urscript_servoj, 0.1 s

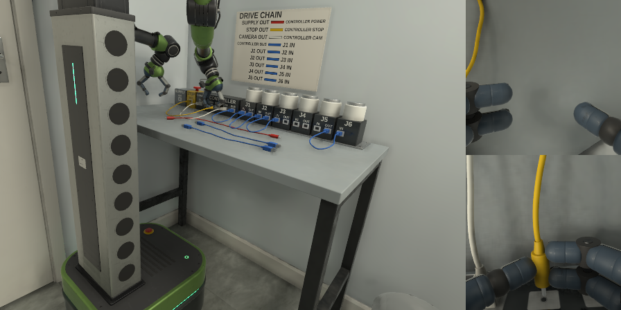R joints -42 18 53 -30 -98 -47, 427 16 851, -1 0 -100, -2 100 0, 6, tips 0 -14 127, 12 10 130, -12 10 130. L joints -7 -20 101 -28 -110 -46, 272 248 888, 0 0 -100, -65 76 0, 46, tips 0 32 130, 12 -31 130, -12 -31 130. Torso joints 828. Base. Camera -530 -840 1062, 76 57 -32, 62 -78 8
servoj([-0.7282, 0.3137, 0.9171, -0.5149, -1.7108, -0.8139]) # right
rq_move(242) # right
set_thumb([0.000, -0.014, 0.127]) # right
set_index([0.012, 0.010, 0.130]) # right
set_middle([-0.012, 0.010, 0.130]) # right
servoj([-0.1164, -0.3529, 1.7592, -0.4874, -1.9136, -0.7969]) # left
rq_move(162) # left
set_thumb([0.000, 0.032, 0.130]) # left
set_index([0.012, -0.031, 0.130]) # left
set_middle([-0.012, -0.031, 0.130]) # left
set_torso([0.828])
set_base([0.000, 0.000, 0.0000])

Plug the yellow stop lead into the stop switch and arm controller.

servoj([-0.7180, 0.3315, 0.8910, -0.5198, -1.6988, -0.8177]) # right
rq_move(255) # right
set_thumb([0.000, -0.003, 0.122]) # right
set_index([0.012, 0.000, 0.125]) # right
set_middle([-0.012, 0.000, 0.125]) # right
servoj([-0.1167, -0.3539, 1.7602, -0.4873, -1.9133, -0.7966]) # left
rq_move(161) # left
set_thumb([0.000, 0.033, 0.130]) # left
set_middle([-0.012, -0.032, 0.130]) # left
set_base([0.000, 0.000, -0.0001])
